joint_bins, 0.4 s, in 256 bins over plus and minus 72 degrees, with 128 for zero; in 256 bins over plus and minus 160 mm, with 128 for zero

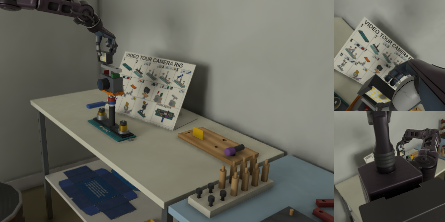R joints 97 48 -113 55 117 -42 -22, 644 -345 327, 2 -1 -100, 94 33 1, 42, tips 12 12 105, 20 66 105, 5 66 106, -9 34 53, -18 32 48. Torso joints 764. Base. Camera 273 -1855 636, 38 86 -34, 92 -39 3

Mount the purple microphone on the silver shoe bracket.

145 135 119 149 125 124 136 129 128 129 128 128 128 128 128 127 127 128 128 129 128 129 129 128 128 128 128
